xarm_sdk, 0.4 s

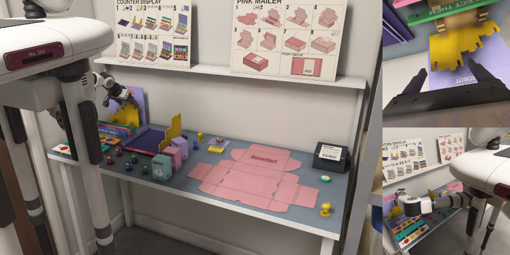R 851 294 141, 64 0 -76, 0 100 0, 100. Base. Camera -439 -775 737, 80 43 -41, 46 -89 -4
arm.set_servo_cartesian([850.6, 294.2, 140.7, -180.0, 40.1, -179.9])
arm.set_gripper_position(769)
base.move(0.0, 0.0, 0.0)

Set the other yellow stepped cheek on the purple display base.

arm.set_servo_cartesian([871.7, 293.1, 114.9, -180.1, 40.2, -179.8])
base.move(-0.2, -0.2, 0.0)
